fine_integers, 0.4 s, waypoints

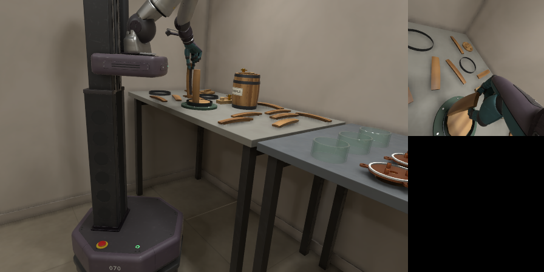R 250 331 1009, 5 -1 -100, 44 90 1, 14, tips 15 26 124, 15 65 125, 7 45 63, -10 43 56, -22 42 51. Base. Camera 331 -1135 1073, 1 96 -29, 100 1 6
24975,33121,100908,6944,30124,58,1418,1451,2558,12413,1495,6468,12519,670,4485,6252,-999,4282,5591,-2197,4201,5058,0,0,0

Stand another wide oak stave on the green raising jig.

25117,32918,100437,7332,29988,202,26,1751,4658,11813,1802,4359,11801,669,4490,6342,-1010,4304,5580,-2161,4203,5047,1,-1,0
